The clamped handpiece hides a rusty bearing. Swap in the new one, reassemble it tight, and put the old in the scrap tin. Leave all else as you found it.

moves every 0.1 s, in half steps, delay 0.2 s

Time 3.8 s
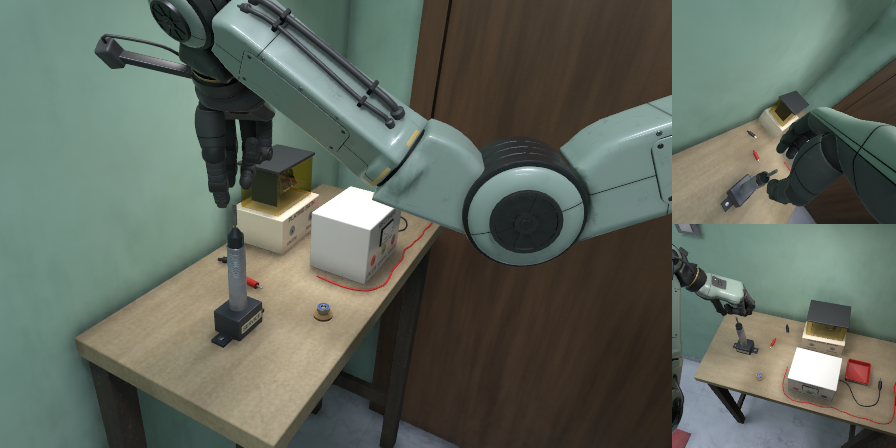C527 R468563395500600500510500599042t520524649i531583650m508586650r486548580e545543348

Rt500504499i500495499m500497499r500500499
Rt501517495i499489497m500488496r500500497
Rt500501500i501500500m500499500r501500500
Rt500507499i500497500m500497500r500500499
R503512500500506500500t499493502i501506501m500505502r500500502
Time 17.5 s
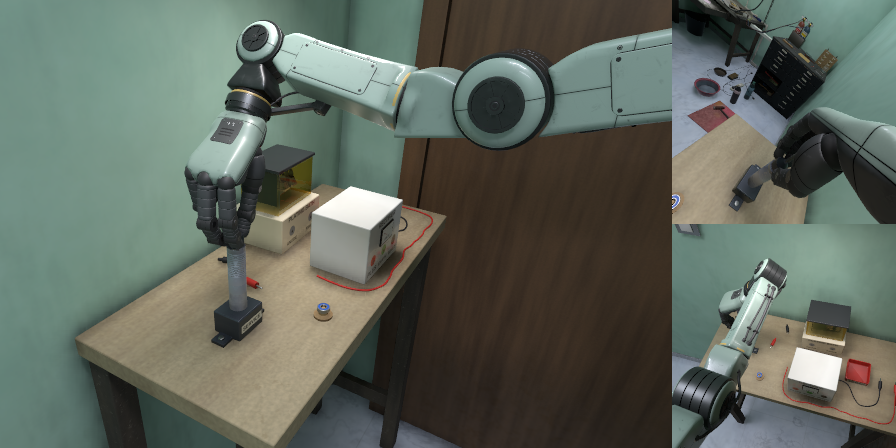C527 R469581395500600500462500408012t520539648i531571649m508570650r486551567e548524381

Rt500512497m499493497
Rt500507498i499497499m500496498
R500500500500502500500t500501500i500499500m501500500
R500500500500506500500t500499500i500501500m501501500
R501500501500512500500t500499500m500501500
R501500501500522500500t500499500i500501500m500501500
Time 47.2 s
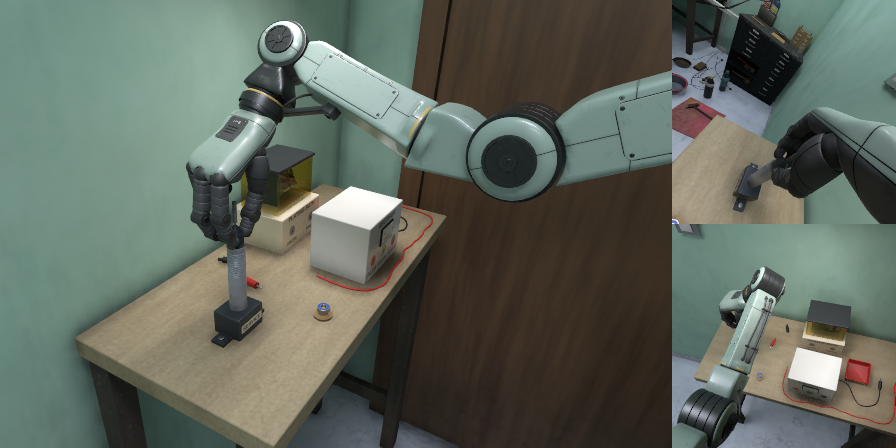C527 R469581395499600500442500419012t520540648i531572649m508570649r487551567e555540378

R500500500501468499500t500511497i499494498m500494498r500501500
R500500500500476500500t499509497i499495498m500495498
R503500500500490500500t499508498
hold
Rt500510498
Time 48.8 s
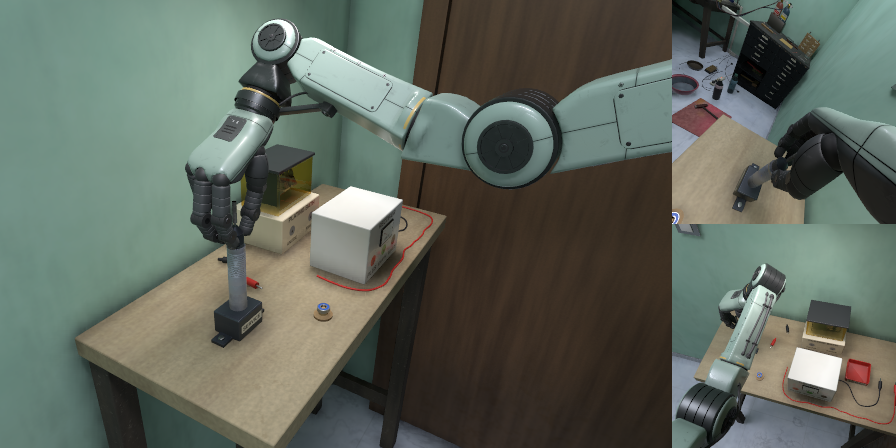C527 R469580395500600500445500416018t519537648i531574649m508573650r487552567e554538378

R500502500500562500500i500499500r500500501
R501500499500568500500
R501500499500574500500t500499500i499500500m500503500r500498505
R500500497500576500500i500501500r500498505
R500500497501578499500r500498504
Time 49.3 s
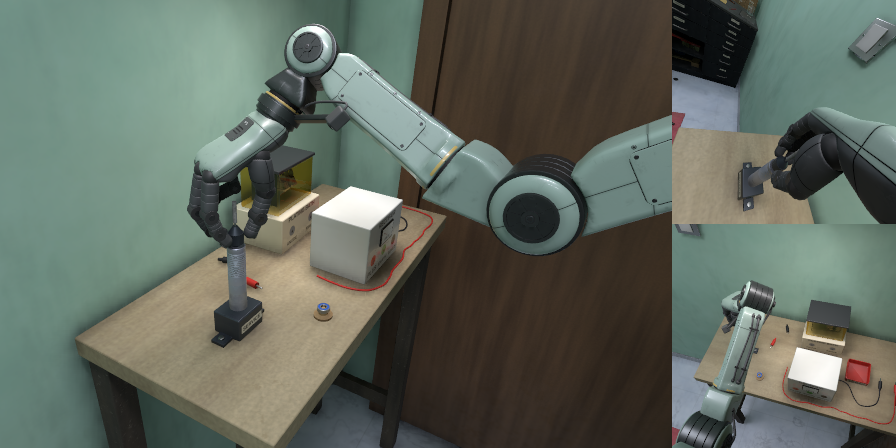C527 R469580395500600500408500460020t519536648i531575649m508575650r487552568e563555371

R500500497501578499500
R500500500501578501500r500499504
R500500500503578500500i500501500r500499505
R500502497501578499500r500499505
R497502497501578499500t500499501r500500503
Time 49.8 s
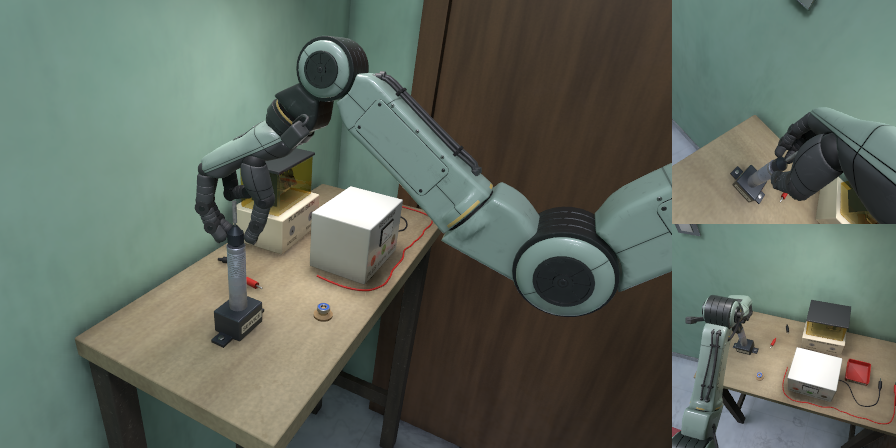C527 R469580395500600499403500526022t519535648i531576649m508578650r487550573e568566359

R499500499501580499500r500500502
R499500499500582497500
R499500499500582497500
R499500499500582497500t501500500r500500501
R499500499500576497500
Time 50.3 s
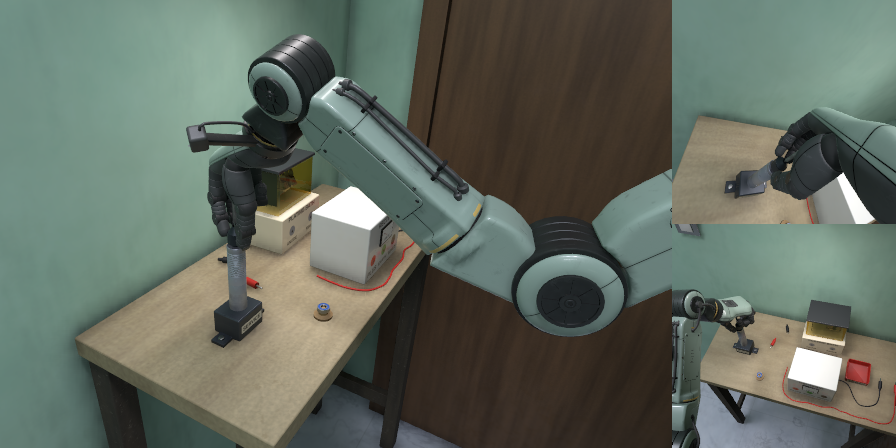C527 R469581395499600499455500589024t519534649i531577649m508578650r487549579e561563350

R499500499501568496500
R499500499500564497500
R499498499501556499500
R500498500501542499500
R500500500500534500500
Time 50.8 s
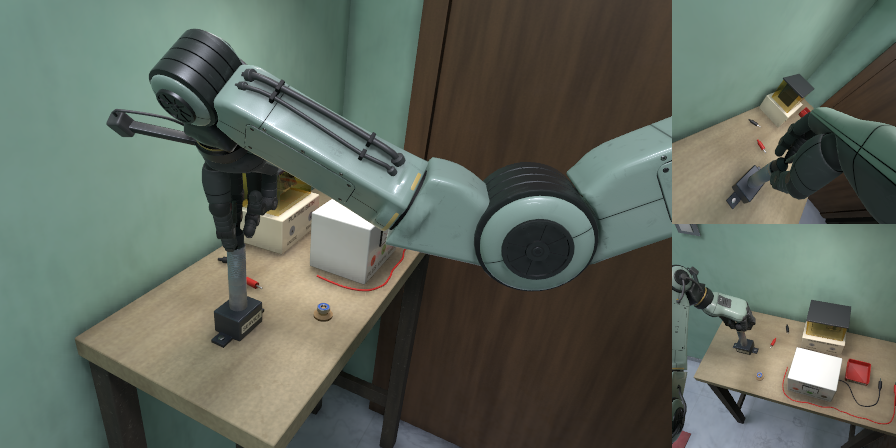C527 R469581395500600500524500597024t520534649i531577649m508578650r487549580e547547347

R500500500499532501500
R500498500500532500500
R500498500499532499500
R500498500499522499500
R500498500500510500500
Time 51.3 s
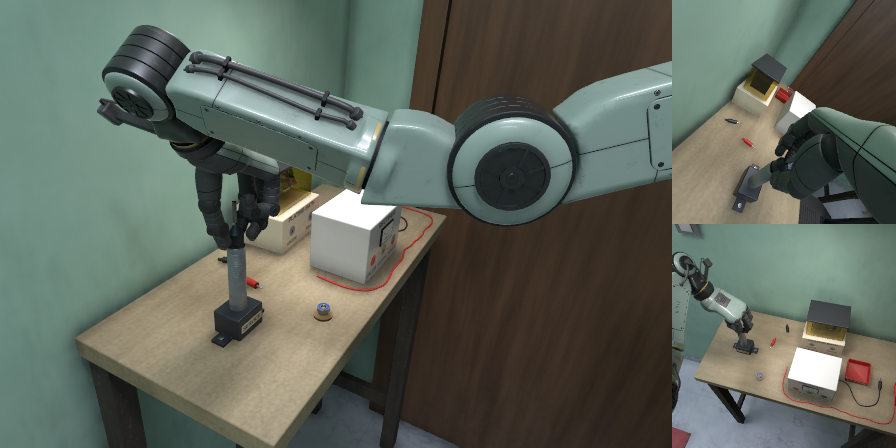C527 R469581395500600500557500582024t520534649i531577649m508578650r487549580e539531349

hold
R500500500
Rt500502500i500501501
R500500500500498500500t500505500i500497501m500496500
R500500500500496500500t500506500i500496500m500495500
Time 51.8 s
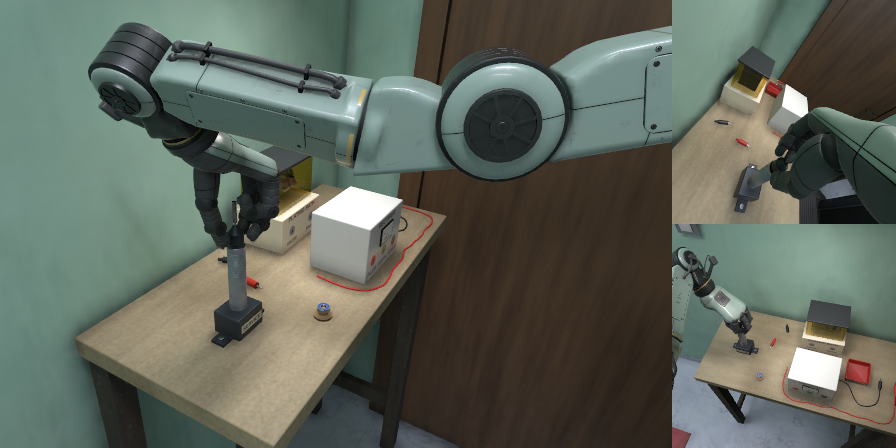C527 R469580395500600500565500576024t520534649i531577649m508578650r487549580e536524350

R500500500500494500500t500506500i500494500
R501500501500494500500t500500499i500494500m500495500
R501500501500490500500t500499499i499495500m500495500
R500500500500484500500i499500499m500495500
R500502500500474500500t500509499i499497499m500499499r500500499
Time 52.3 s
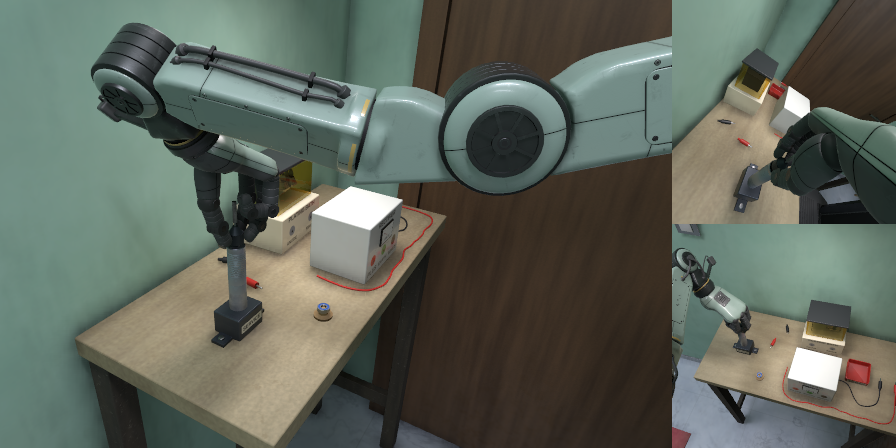C527 R469580395500600500562500579016t520537649i531572651m508572650r487549580e537527350

R499500499500462500500t501516497i499494498m500498498r500500497
R500500497500456500500t502522494i499490497m500495496r500500496
R503500500500456500500t501519494m500493497
R501500501500450500500t501518494i498489496m499491496r500500497
R501500501500438500500r500500497
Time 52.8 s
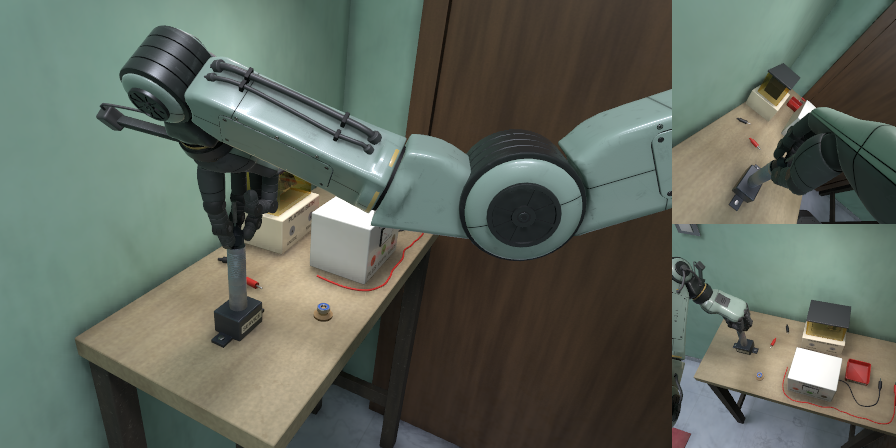C527 R469580394500600500534500594012t520540649i531572650m508571649r487549577e544541348

R501500501500430500500r500500497
R501500501500426500500t500518494r500500497
R503500503499422501500m500493497r500501497
R503500503499420501500
R501500504499420501500r500501497
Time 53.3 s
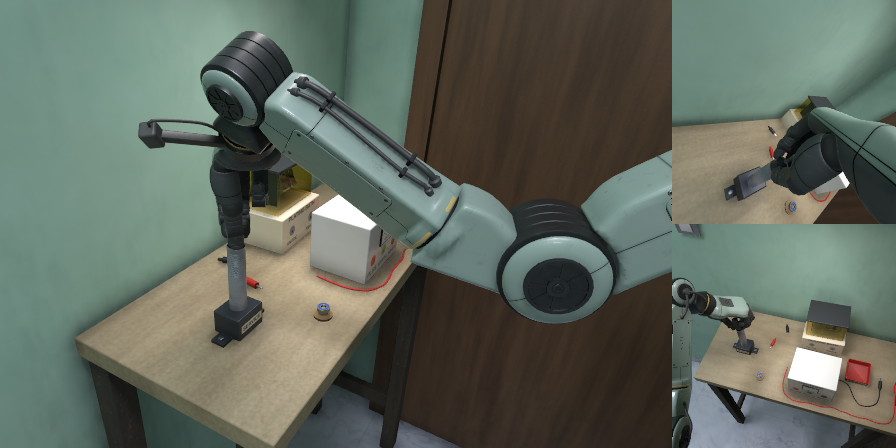C527 R469580394501600500471500596011t521540649i531571650m507570649r487549572e556558348

R500500503499418501500
R500500503499418501500
R500500503499420501500t499518494r500501498
R500500503499420501500
R500500503499418501500
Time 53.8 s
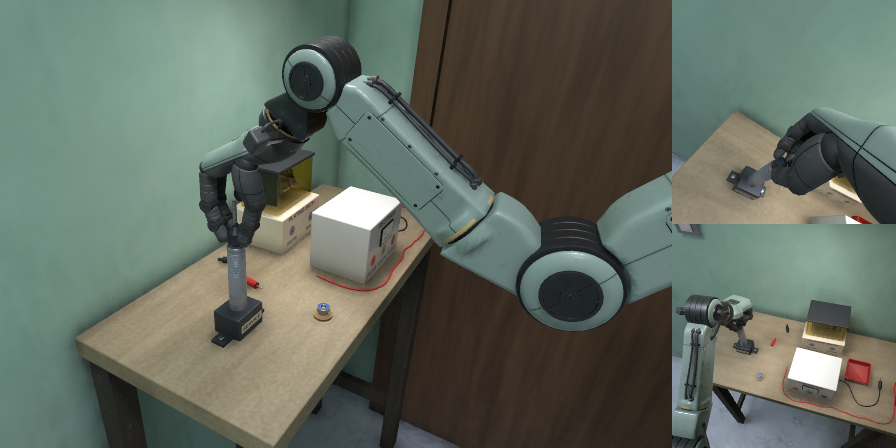C527 R469580395501600500416500554011t521541649i531571650m508570649r487550569e566566355

R500500503497418500500
R500500503497418500500
R500500503499420499500
R499500501499424499500
R499500501497432500500
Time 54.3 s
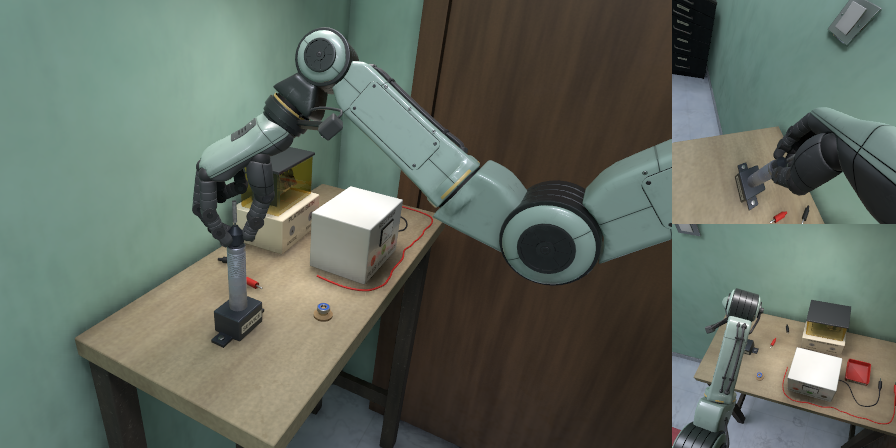C527 R469580395500600501402500480011t520541649i531571650m508571649r487551567e566560367

R499500501497436500500
R499500501499446499500
R499500501499458499500
R500500500499466499500
R499500501499468499500
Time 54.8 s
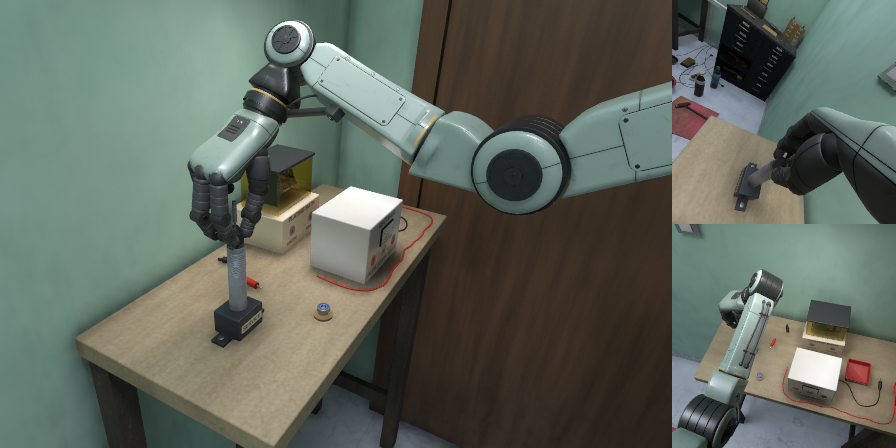C527 R469580395499600501436500423011t520541649i531571650m508570649r487551567e557543377

R499500501499468499500
R499500501499468499500
R500500500500476497500
hold
R500500500500498500500
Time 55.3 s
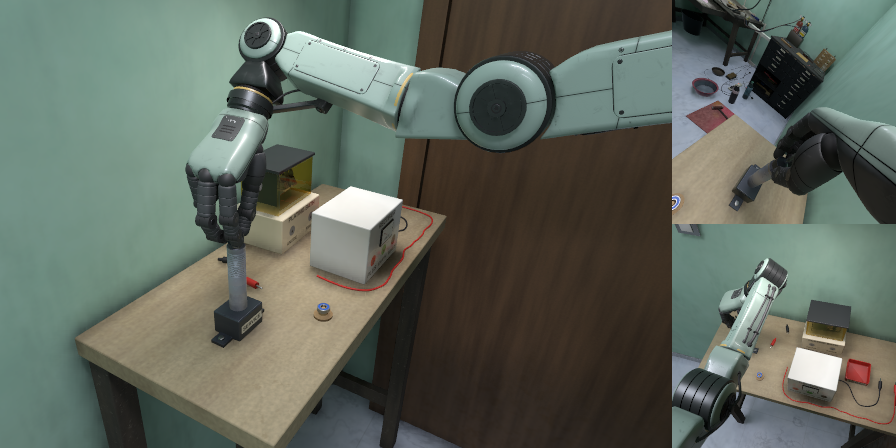C527 R469580395500600500463500407011t520541649i531571650m508571649r487551567e549527381

hold
hold
R500500500500502500500t499509497i499495498m500496498
R500500500500504500500t501500500i500499500m500499500
R500500500500510500500t500499500i500501500m500501500
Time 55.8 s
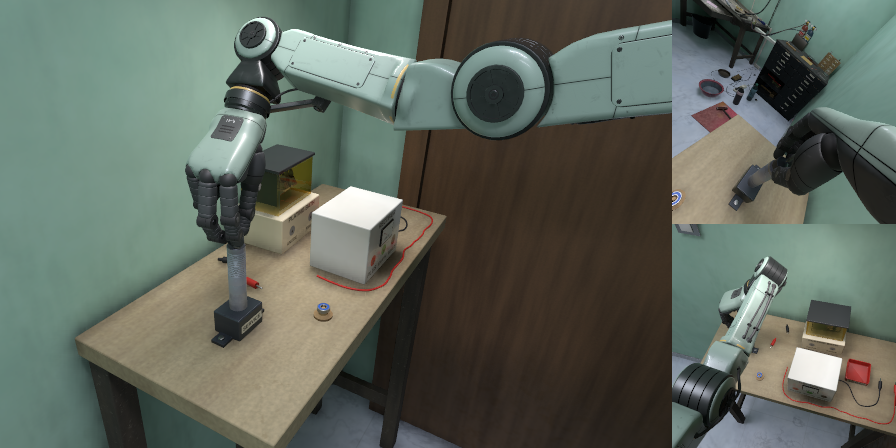C527 R469580395500600500465500406011t520541649i531571650m508571649r487551567e548523381

R500500500500518500500
R500500500500528500500t500500499i500501500m500501500
R500500500500538500500t500499500i500501500m500501500
R500500500500542500500t500496500i500505500m500505500r500500501
R500500500499542499500t500495500i499505500r500498506
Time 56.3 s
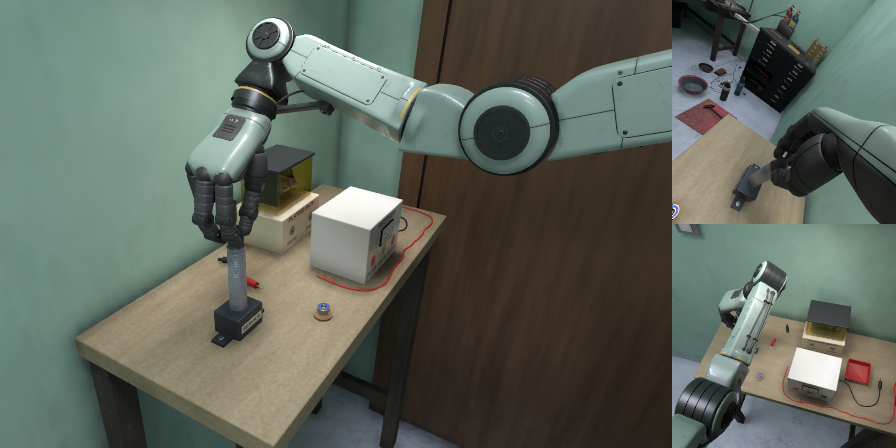C527 R469580395500600500448500414016t520538649i532573650m508573650r487551567e552533380

R500502500500546500500r500497508
R503502500500556500500t500499500i499501500r500497508
R501502499500566500500r500500506
R501500499500572500500r500501504
R500500497500574500500m501500500r500501503
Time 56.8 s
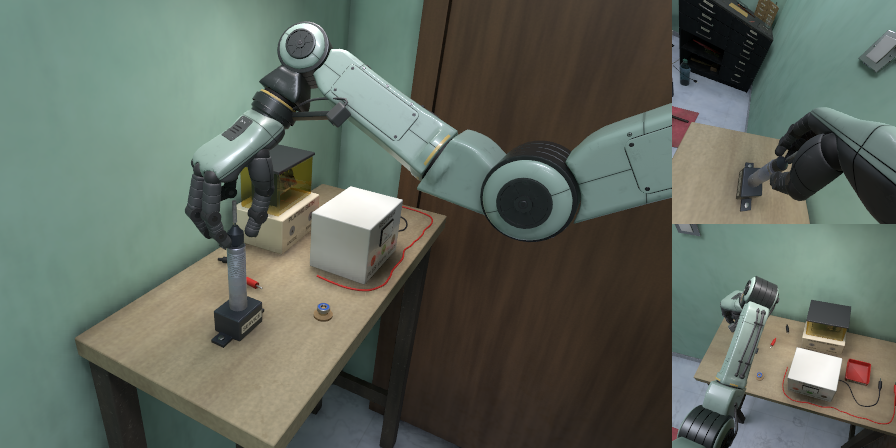C527 R469580395500600500414500448025t520534649i531578650m508577650r487548576e560550374

R500500497500576500500
R500500500501578499500
R500502500501578499500
R499502499501578499500
R500502497501578499500
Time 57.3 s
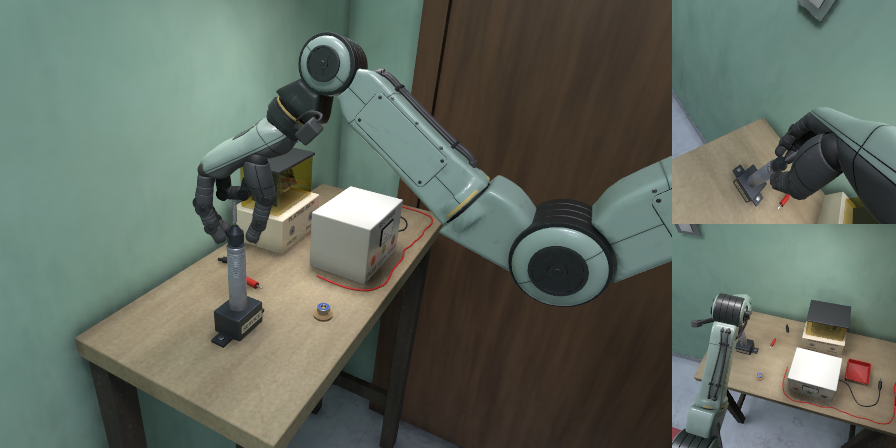C527 R469580395500600499402500519024t520534649i531578650m509577650r487549579e567564363

R500500497501578499500
R499500499501580499500
R497500497501582499500
R497500497503582497500
R499500499501582496500
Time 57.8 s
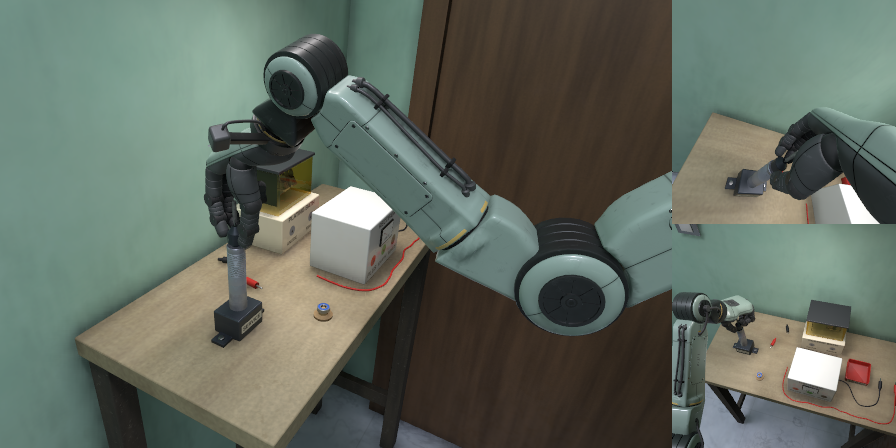C527 R469580395499600499442500581024t520534649i531578650m509577650r487549579e564565352

R499500499500580497500
R499500499501572499500
R499500499501568499500
R499500499500562497500
R500498500500548497500
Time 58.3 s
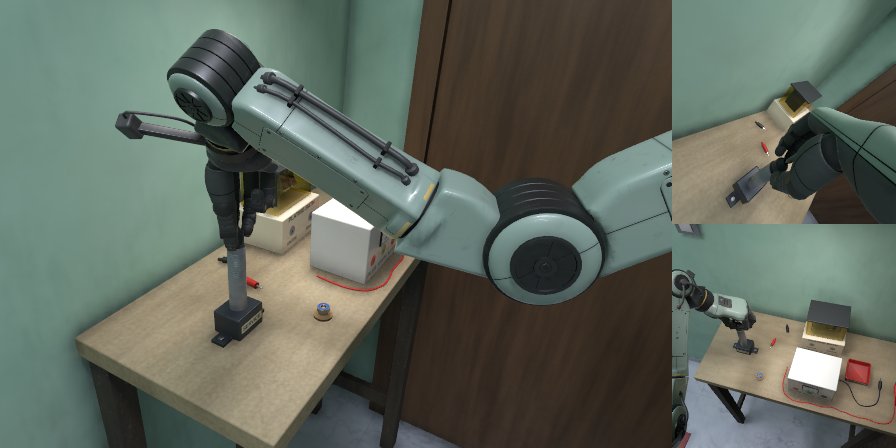C527 R469581395499600500512500599024t520534649i531578650m509577650r487549579e551552347

R500498500499536499500
R500500500500534500500
R500498500500532500500
R500498500500532500500
R500500500500528500500
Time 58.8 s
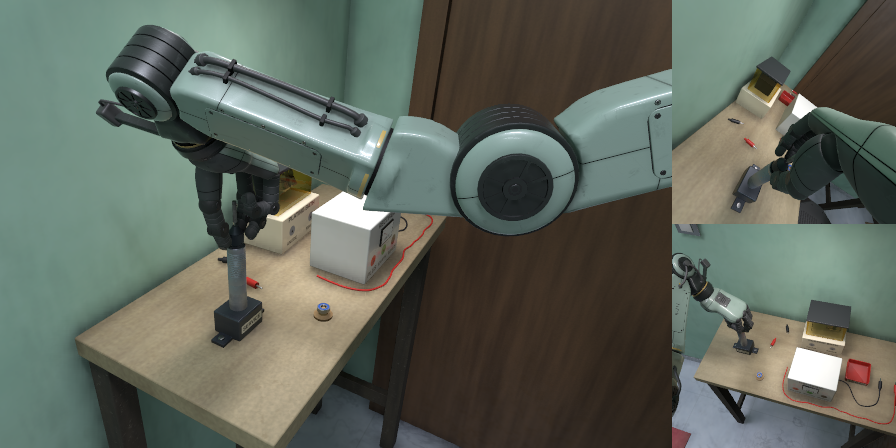C527 R469580395500600500552500585024t520534649i531578650m509577650r487549579e541536349

hold
hold
hold
Rt500501500i500498500m500499500
R500500500500496500500t500505500i500494500m500495500
R500500500500494500500
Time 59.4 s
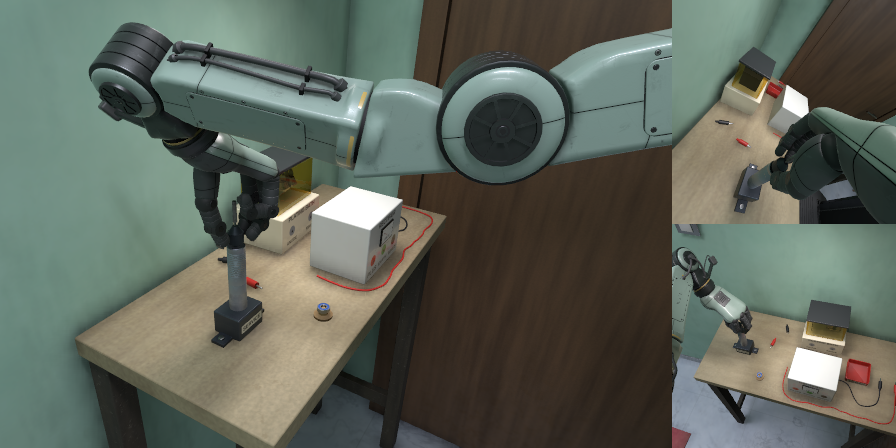C527 R469580395500600500565500576024t520534649i531578650m509577650r487549579e536524350

R501500499500492500500t500505500i500494500m500495500
R500498500500488500500t499500500i500494500m500495500
R500500500500482500500i500498500m500494500
R500500500500472500500t500505499i499496499m499498499
R500500500500460500500t501513497i499495498m499498498r500500498
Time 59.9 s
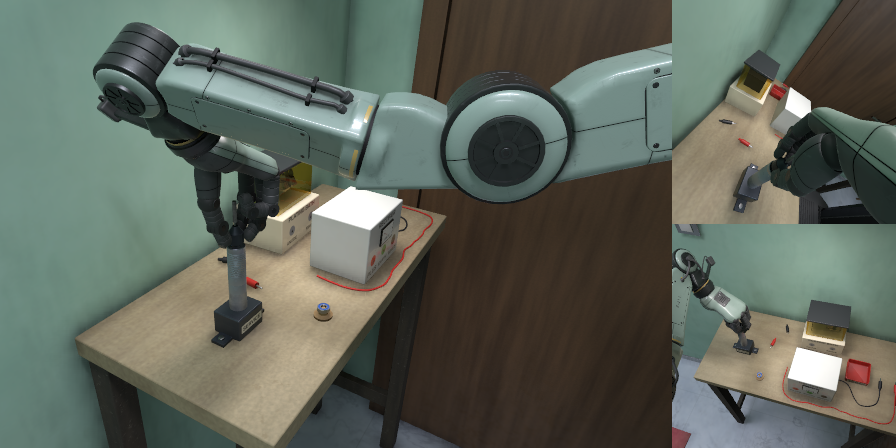C527 R469580395500600500560500580016t520537649i531572651m509572650r487549579e538529350

R500500497500456500500t502518495i499492497m499496497r500500496
R501500499500454500500t501518495i499491497m500495497
R501500501500446500500i498490497m500493497r500500496
R501498501500436500500r500500497
R501498501500430500500r500500497
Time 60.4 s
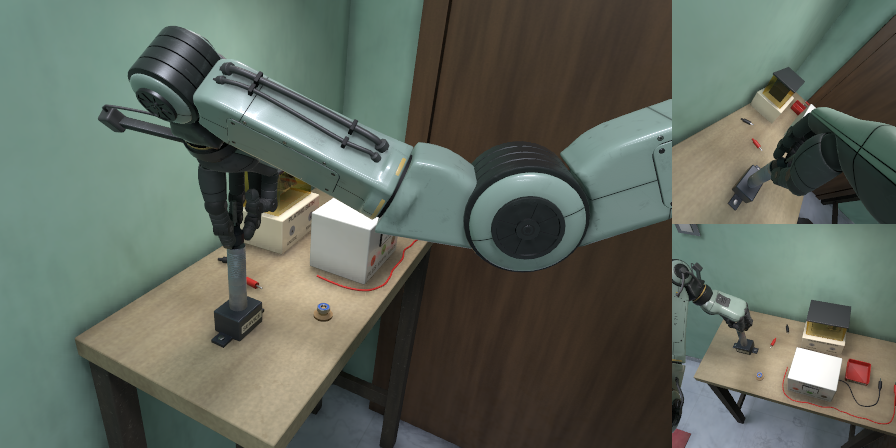C527 R469580394500600500531500595012t520540649i531571651m508571650r487549577e546545347

R501498501500424500500r500501497
R501498501499420501500
R501498501499420501500r500501497
R501498501499420501500
R501498501499420501500r500501497
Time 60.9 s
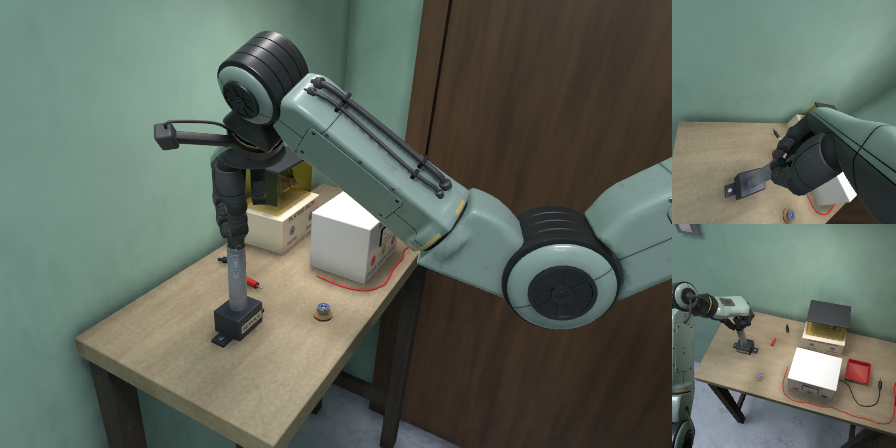C527 R469580395501600500459500591012t520540649i531571651m508570650r487550572e560561349

R501498501499418501500
R500498503499418501500
R500496503499418501500t500515495i498490496r500501499
R500496503499420499500
R500496503499420499500
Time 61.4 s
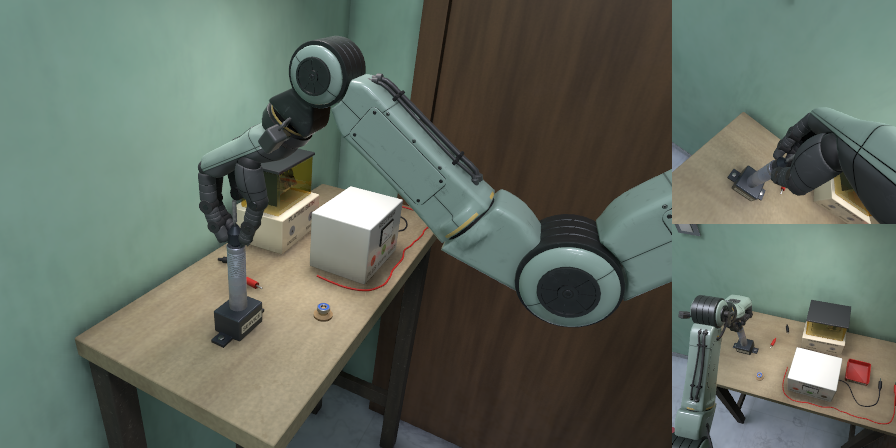C527 R469580395500600501407500536012t521540649i531571651m508570650r487551568e567566358

R500496503497418500500
R500496503497420500500
R500494503497426500500
R500494503497434500500
R500494500499438499500
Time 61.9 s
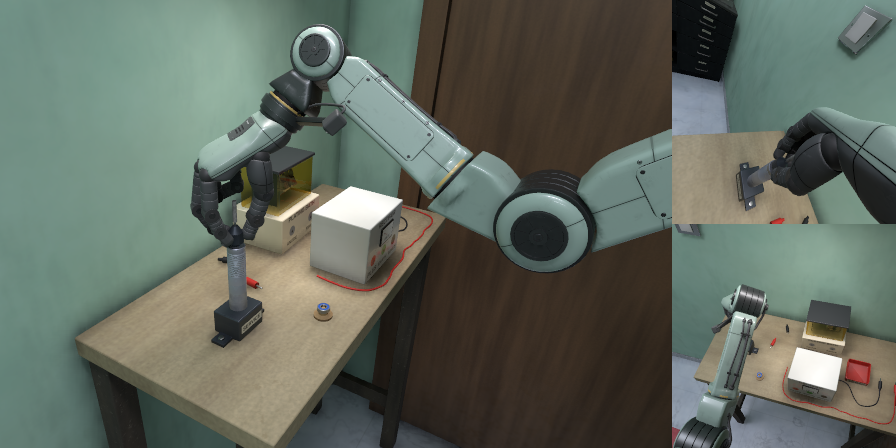C527 R469580395500600501408501461012t521540649i531571650m508570649r487552568e563556371

R500494500499448499500
R500494500499460499500t499515495
R501496501499466499500
R500498500499468499500
R500498500500468500500
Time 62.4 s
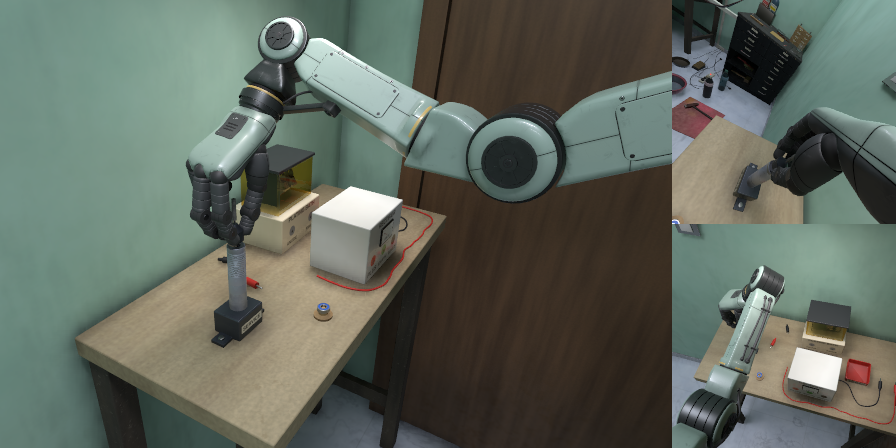C527 R469580395500600500441500419011t520540649i531571650m508570650r487552568e554539378

R500498500500470500500
R500498500500482500500
hold
hold
hold
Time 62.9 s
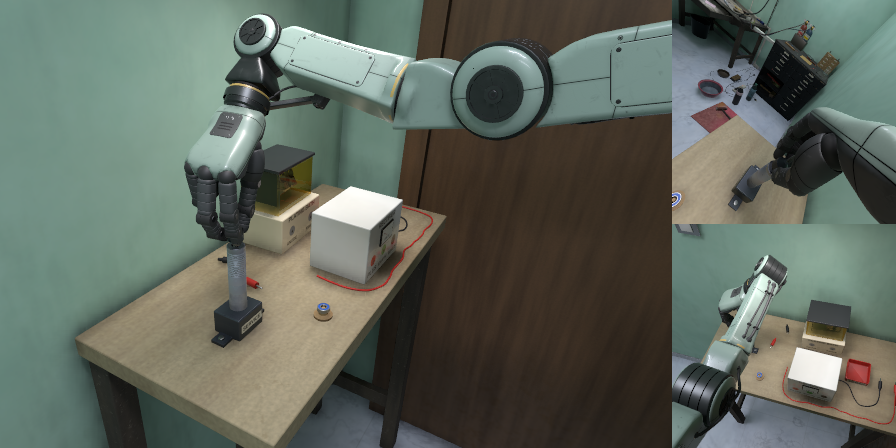C527 R469579395500600500465500406011t520540649i531571650m508570650r487552568e548523381

R501484499500504500500
R500472497500508500500
R500476489500516500500
R503488477500522500500
R503494472500524500500
